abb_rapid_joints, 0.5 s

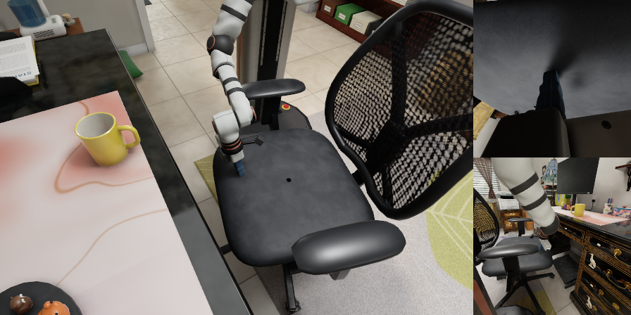R joints -2 34 75 46 -64 79, 369 -389 519, 23 14 -96, -97 4 -23, 0. Torso joints 609. Camera 803 -657 1227, -54 31 -78, 49 87 1
MoveAbsJ [-2.0,33.5,75.2,45.9,-64.2,79.0], vmax, fine, tool0;
g_MoveTo 0.0;
Set_torso [608.7];

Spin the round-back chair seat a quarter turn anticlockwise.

MoveAbsJ [7.0,31.0,64.7,43.0,-64.5,76.9], vmax, fine, tool0;
